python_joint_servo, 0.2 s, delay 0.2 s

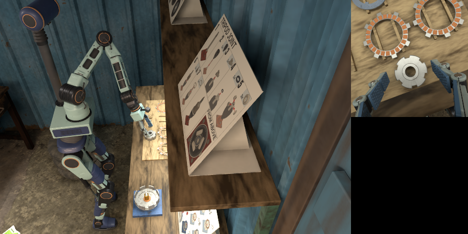R joints -55 55 -57 140 -60 -37 -86, 430 -15 875, 36 -8 -93, -22 -98 0, 92. Torso joints 420. Base. Camera 434 -1378 2135, 9 75 -65, 99 -14 -2
arm.servo_j([-0.955, 0.957, -1.002, 2.449, -1.048, -0.647, -1.504])
arm.gripper.move(0.092)
torso.move(0.420)
base.move(0.000, 0.000, 0.000)

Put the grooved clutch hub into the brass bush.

arm.servo_j([-0.943, 0.998, -0.986, 2.444, -1.003, -0.681, -1.542])
